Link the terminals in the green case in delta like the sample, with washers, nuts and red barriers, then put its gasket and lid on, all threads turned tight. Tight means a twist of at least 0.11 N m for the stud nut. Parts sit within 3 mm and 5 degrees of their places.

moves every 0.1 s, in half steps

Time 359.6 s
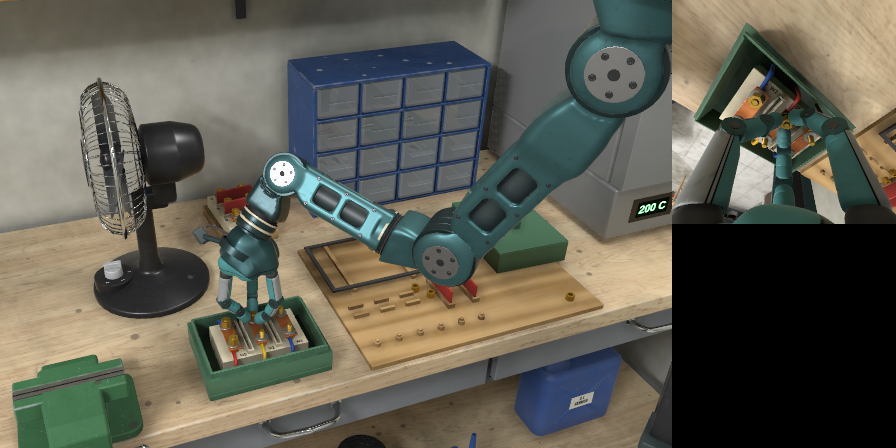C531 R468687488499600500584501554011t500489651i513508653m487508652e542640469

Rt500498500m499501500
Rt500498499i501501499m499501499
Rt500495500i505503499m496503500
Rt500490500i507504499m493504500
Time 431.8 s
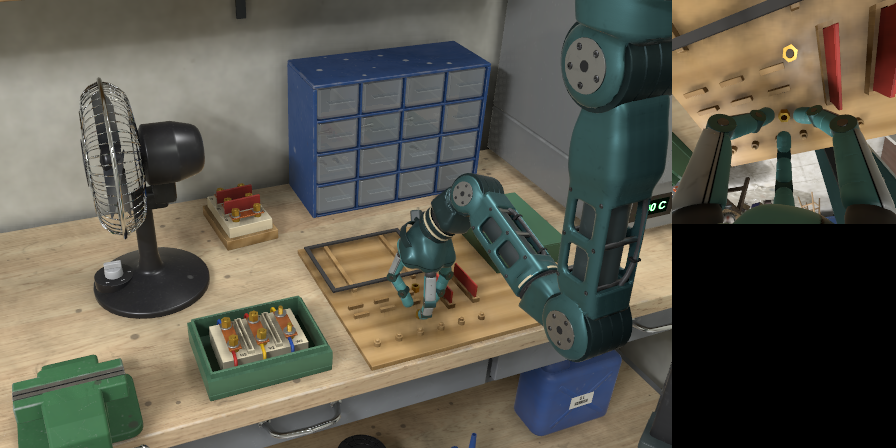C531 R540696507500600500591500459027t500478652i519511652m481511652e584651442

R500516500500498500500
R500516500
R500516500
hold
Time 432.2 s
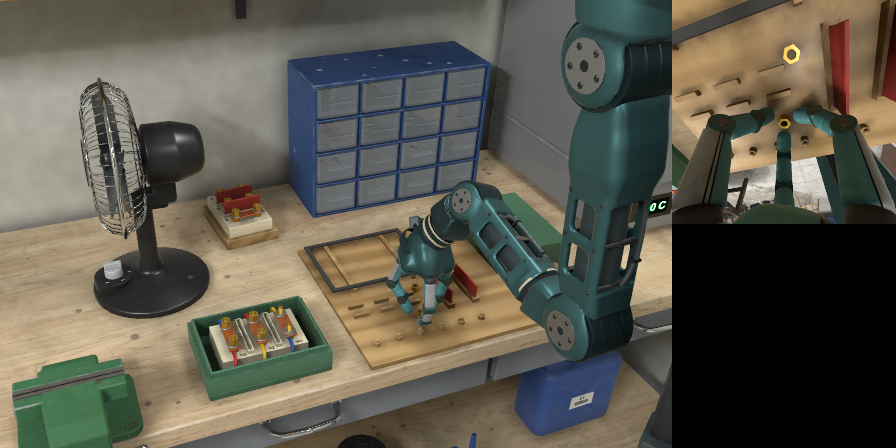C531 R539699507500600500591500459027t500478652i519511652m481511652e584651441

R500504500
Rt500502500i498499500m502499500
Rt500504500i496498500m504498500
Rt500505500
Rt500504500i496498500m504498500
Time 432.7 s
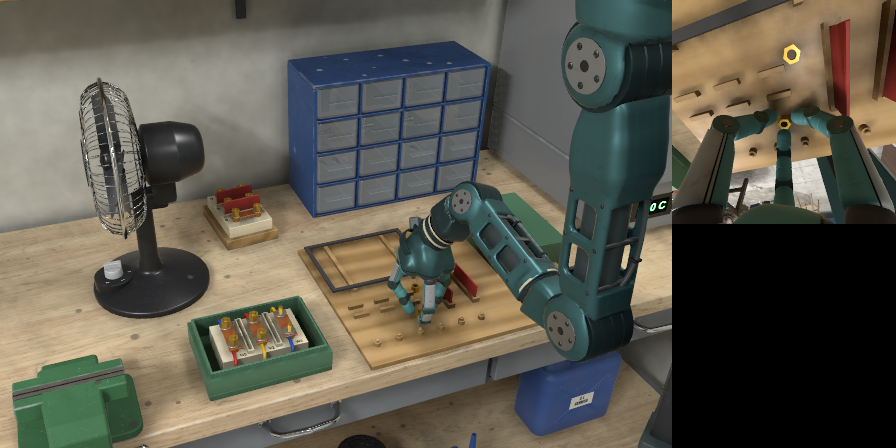C531 R539699507500600500591500459020t500482652i516509652m484509652e584651441

Rt500504500i496498500m504498500
Rt500504500i496498500m504498500
Rt500504500i496498500m504498500
Rt500504500i496498500m504498500
Rt500501499i499499499m501499499
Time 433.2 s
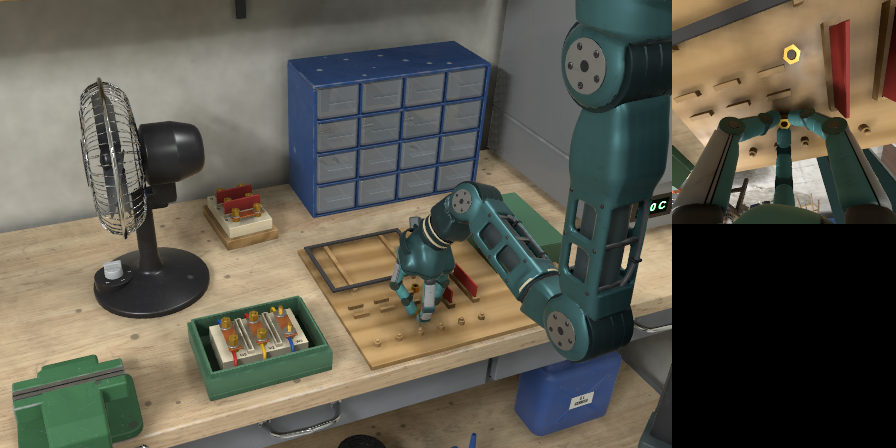C531 R539699507500600500591500459011t500487653i512507653m488507653e584651441

Rt500504498i495497497m505497497
R500502500t500506496i492495495m508495495
R500496500t500506497
R500490500
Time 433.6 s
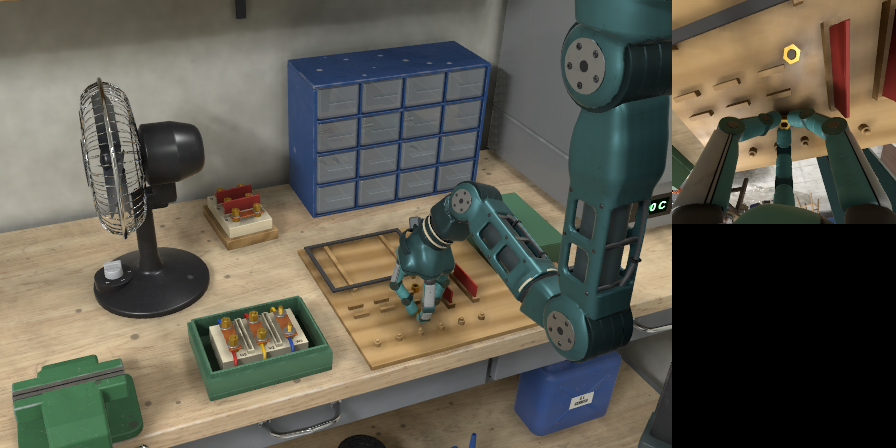C531 R539699507500600500591500459010t500487652i512507652m488507652e584651441

R500484500
R500480500
R500480500
R500484500
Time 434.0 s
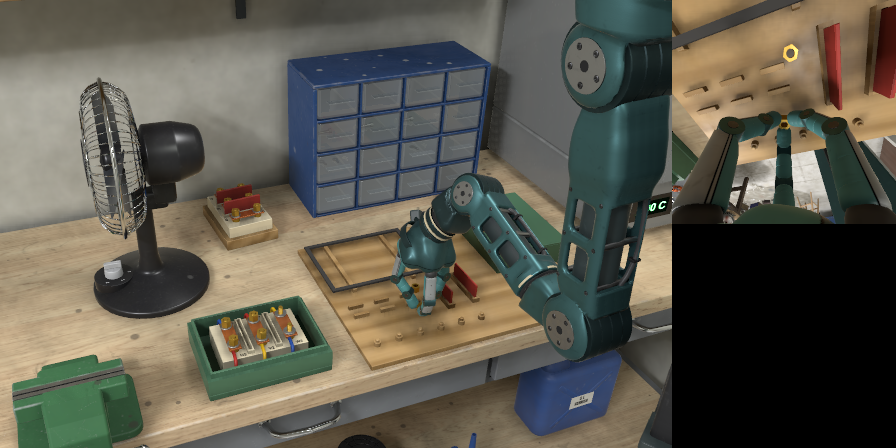C531 R540695507500600500591500459010t500487652i512507652m488507652e584651442

hold
hold
hold
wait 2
R498488500500492500500
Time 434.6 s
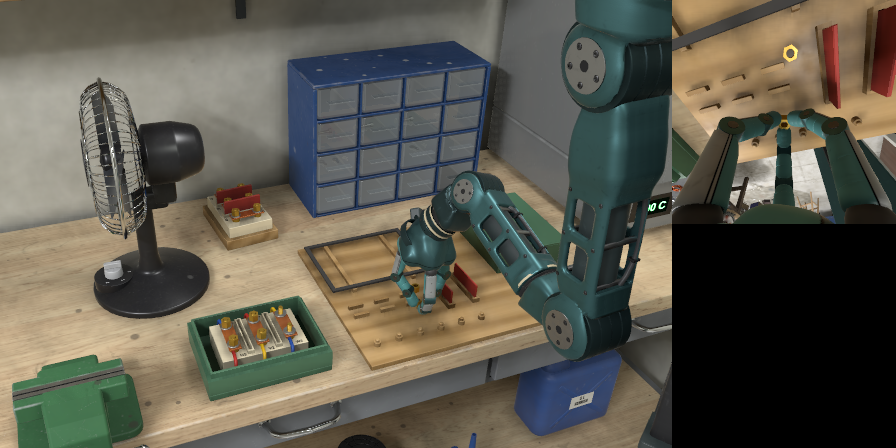C531 R540694507500600500591500460010t500487652i512507652m488507652e583651442

R496472499500484500500
R490448500500470500500
R480432497500456500500
R457430490500446500500
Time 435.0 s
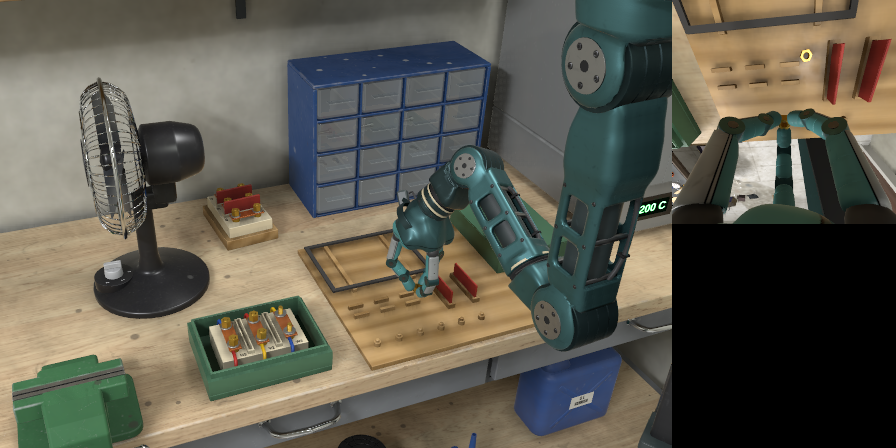C531 R537683506500600500599500483010t500487652i512507652m488507652e581651447

R432442484500440500500
R410464478498438500500
R401484476498436500500
R397496476498436500500
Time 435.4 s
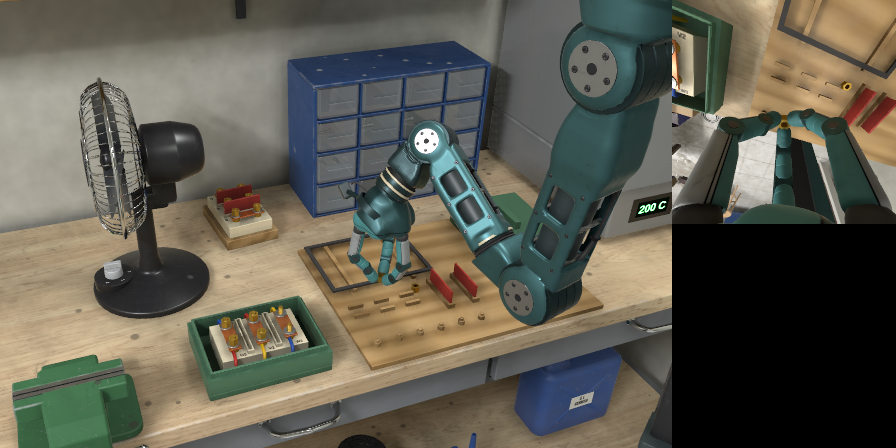C531 R518677502501600500596499527010t500487652i512507652m488507652e572651460

R399500476498438500500
R399500474498438502500
R399500474500438502500
R405500477500440502500
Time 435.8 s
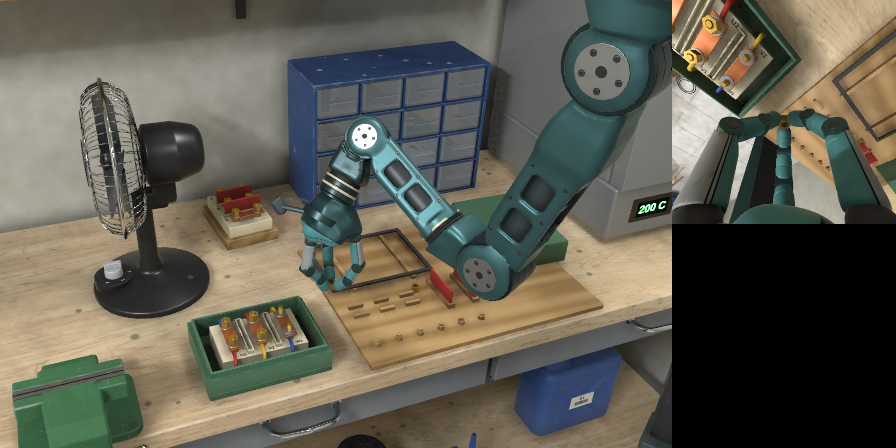C531 R498677497501600500575499566010t500487652i512507652m488507652e558647469

R410502478500446502500
R426504483500454502500
R440506485500462502500
R455510488498470500500
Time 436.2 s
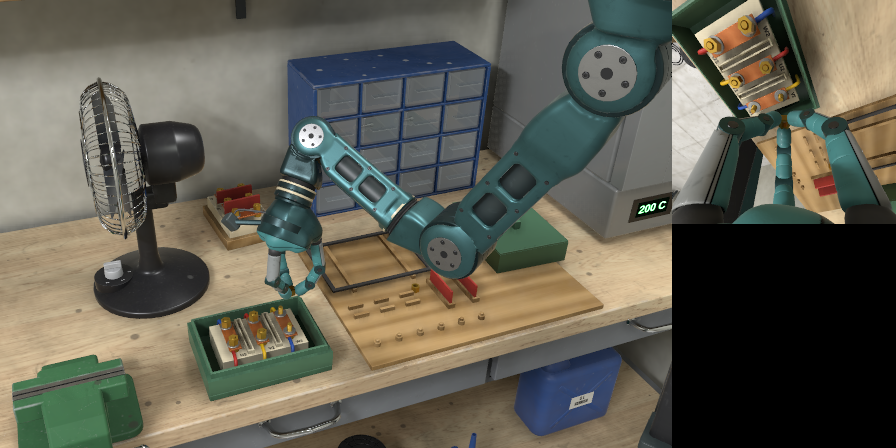C531 R483678494500600500551500586010t500487652i512507652m488507652e545641474

R469514492498476500500
R483518495500486502500
R494518499500494502500
R500514500
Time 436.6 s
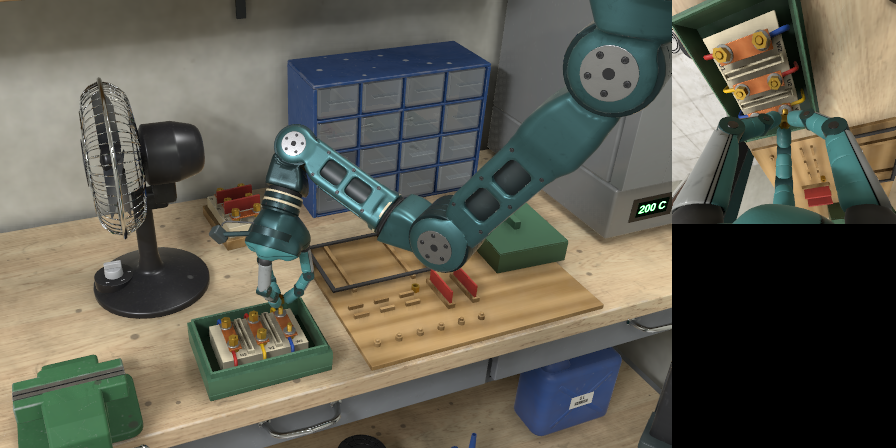C531 R480681493500600500543500591010t500487652i512507652m488507652e541639474

R500508502
R500504500
hold
hold
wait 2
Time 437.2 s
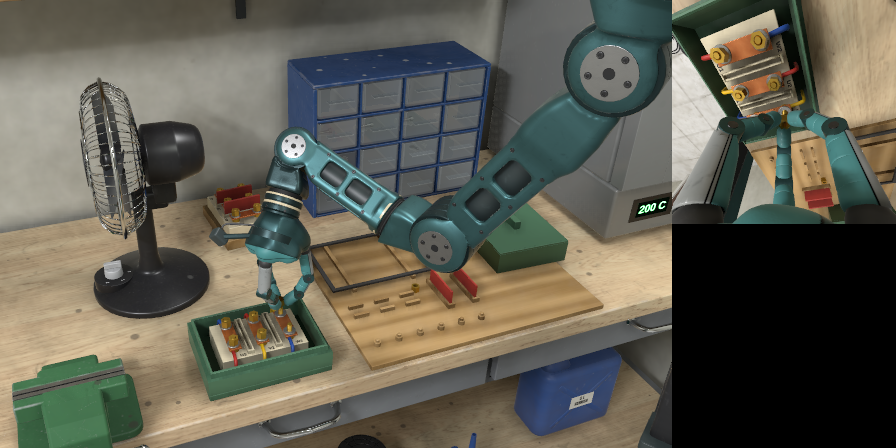C531 R480682493500600500543500590010t500487652i512507652m488507652e542639474

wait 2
R502504502
R502508502
R502510500
R502510500
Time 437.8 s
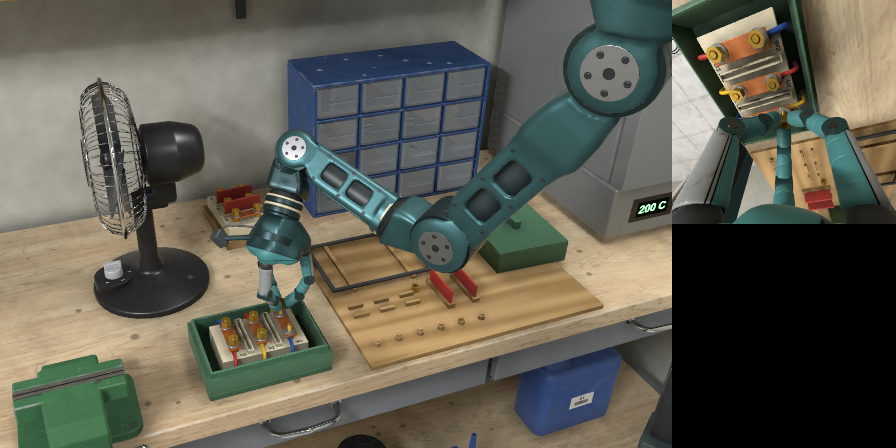C531 R480683493500600500543500590010t500487652i512507652m488507652e542639474

R500508500
R500508500
R500508500
R500508500
